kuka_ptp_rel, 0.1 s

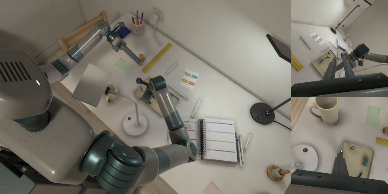R joints 31 25 -49 112 -129 95 -32, 487 -57 41, 0 31 -95, 100 2 0, 0. L joints 32 22 -21 93 -85 84 -1, 591 40 222, -8 -92 -37, -54 -28 80, 26. Torso joints 751. Base. Camera 61 -329 1120, 37 22 -90, 53 -85 1

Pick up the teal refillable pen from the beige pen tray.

R: PTP_REL {A1 -0.10, A2 0.00, A3 -0.11, A4 -0.29, A5 -0.14, A6 -0.32, A7 -0.19}
R: GRIP(0.4)
